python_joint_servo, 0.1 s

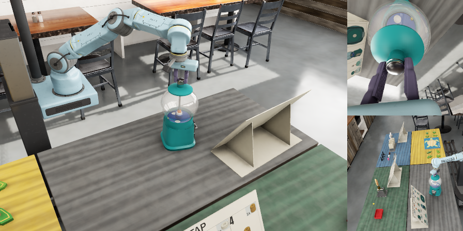R joints 45 52 -46 47 -110 -111 98, 381 -565 321, 0 0 -100, -67 74 0, 30. Torso joints 519. Base. Camera -203 -1424 879, 45 68 -58, 84 -53 3
arm.servo_j([0.777, 0.915, -0.795, 0.817, -1.918, -1.932, 1.711])
arm.gripper.move(0.030)
torso.move(0.519)
base.move(0.000, 0.000, 0.000)

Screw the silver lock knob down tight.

arm.servo_j([0.772, 0.919, -0.808, 0.811, -1.900, -1.943, 1.903])
arm.gripper.move(0.001)
